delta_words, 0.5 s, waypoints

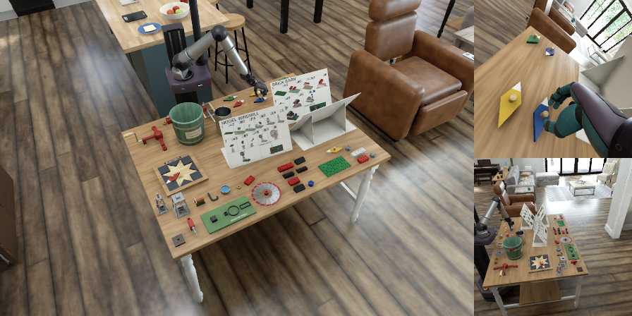R 93 1501 2053, 0 100 0, 95 0 30, 30, tips 15 24 124, 24 69 125, 6 69 125, -10 40 66, -21 39 59. Base. Camera 1556, -4 72 69, 100 5 0

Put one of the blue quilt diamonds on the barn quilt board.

R left 1 down 24 tipaway 0 close 12t500507500i500494500m500493500r500500500l501500499 B500500500
